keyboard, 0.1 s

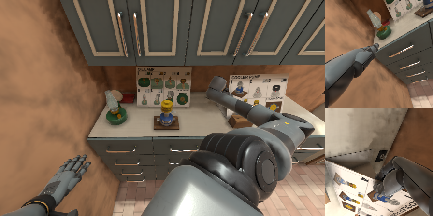R 465 444 636, 93 37 -2, -17 47 86, 0, tips 17 35 123, 24 50 124, 6 50 124, -13 41 59. L -307 488 117, -5 99 12, 30 13 -95, 29, tips 58 -103 74, 34 -145 95, 6 -153 102, -22 -144 97. Base. Head -52 41. Camera 591, 0 66 75, 100 0 0

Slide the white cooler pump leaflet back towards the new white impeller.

R> index 0 -2 0 middle 0 -1 0 L> x1
